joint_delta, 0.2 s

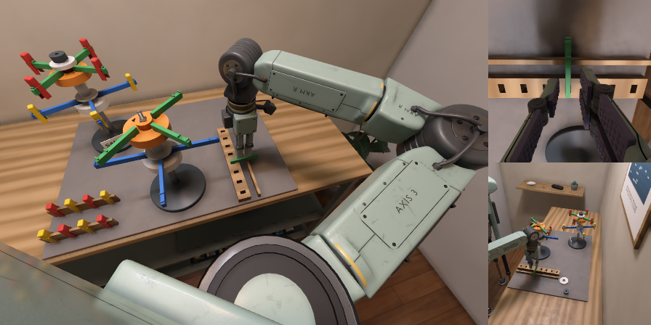R joints 40 100 -78 124 -74 94 139, 580 152 96, -1 0 -100, -81 -58 1, 24. Torso joints 598. Base. Camera 225 24 538, 56 19 -81, 33 -95 0

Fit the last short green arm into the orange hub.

R500500499500498499499500 B500500500
